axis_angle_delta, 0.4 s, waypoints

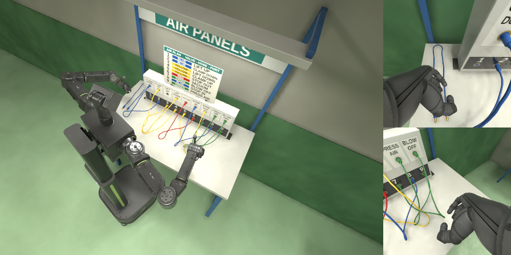R 395 -374 1051, 9 62 -78, 65 -63 -42, 14, tips 14 21 91, 14 58 91, 6 37 63, -8 34 56, -17 33 50. L 429 391 954, -1 -66 -75, -72 -52 46, 13, tips 14 -21 91, 14 -58 92, 5 -36 62, -8 -34 55, -17 -33 50. Base. Camera -173 -730 2212, 47 34 -81, 69 -71 10

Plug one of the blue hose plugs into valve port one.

right position: 0.0 0.0 0.0; rotation: -0.25 -0.97 0.01 0.1; gripper: 1.4; thumb: 0.0 -0.1 0.0; index: 0.0 0.1 0.0; middle: 0.0 0.0 0.0; ring: 0.0 0.0 0.0; little: 0.0 0.0 -0.1
left position: -2.6 0.1 -2.1; rotation: 0.10 -0.27 -0.96 22.6; gripper: 1.3; thumb: 0.0 0.0 0.0; index: 0.0 -0.1 0.0; middle: 0.0 0.0 0.0; little: 0.0 0.0 0.0
base: 0.0 0.0 0.0
